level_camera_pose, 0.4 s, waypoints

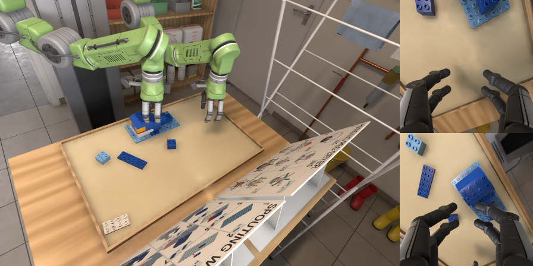R -88 498 543, 0 100 0, -4 0 100, 31, tips 18 -24 145, 18 23 145, -18 23 145, -18 -22 145. L 114 520 618, 0 100 -1, -17 1 99, 61, tips 18 38 147, 18 -38 147, -18 -38 147, -18 38 147. Base. Camera 1448, 11 71 69, 99 -15 0
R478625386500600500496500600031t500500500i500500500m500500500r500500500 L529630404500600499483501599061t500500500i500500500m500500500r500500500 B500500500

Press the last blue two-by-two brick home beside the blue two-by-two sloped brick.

R459625368500600500574500568041t500496501i500506502m500506502r500493502 L511634386500600499483501599061i500499500m500499500
